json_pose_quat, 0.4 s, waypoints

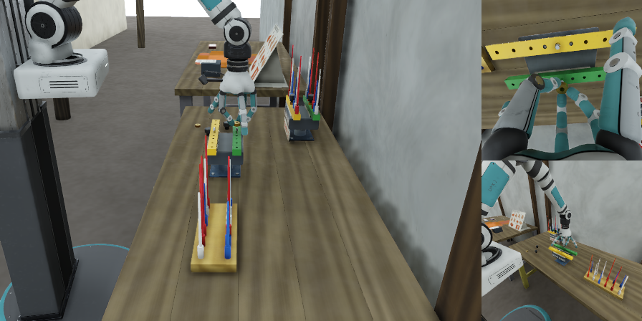R 554 -133 160, 0 0 -100, 94 34 0, 17, tips 0 -16 146, 104 -34 137, 10 13 146, -10 13 146, -98 -32 140. Base. Camera 361 -1269 561, 16 89 -42, 98 -17 2
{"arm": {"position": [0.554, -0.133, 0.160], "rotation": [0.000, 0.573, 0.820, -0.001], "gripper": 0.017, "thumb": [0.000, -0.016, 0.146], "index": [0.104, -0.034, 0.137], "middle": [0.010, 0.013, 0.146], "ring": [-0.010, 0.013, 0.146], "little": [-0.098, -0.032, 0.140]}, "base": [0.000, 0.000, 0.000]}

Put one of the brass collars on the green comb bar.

{"arm": {"position": [0.554, -0.133, 0.158], "rotation": [0.001, 0.573, 0.819, 0.001], "gripper": 0.003, "thumb": [0.000, -0.011, 0.144], "index": [0.105, -0.034, 0.137], "middle": [0.008, 0.011, 0.145], "ring": [-0.007, 0.010, 0.145]}}
